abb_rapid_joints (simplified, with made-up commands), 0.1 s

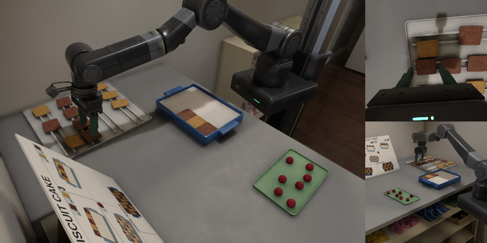R joints -3 74 25 2 73 -11, 843 -18 902, 14 3 -99, 23 -97 0, 66. Torso joints 487. Base. Camera 885 628 1419, -40 -66 -64, -87 49 4
MoveAbsJ [-3.0,74.3,24.7,1.6,73.0,-10.6], v10, fine, tool0;
g_MoveTo 66.2;
Set_torso [487.4];
Set_base [0.0,0.0,0.0];

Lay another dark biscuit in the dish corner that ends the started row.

MoveAbsJ [-3.0,75.3,25.1,1.6,71.6,-10.6], v80, fine, tool0;
Set_base [0.1,0.0,0.0];
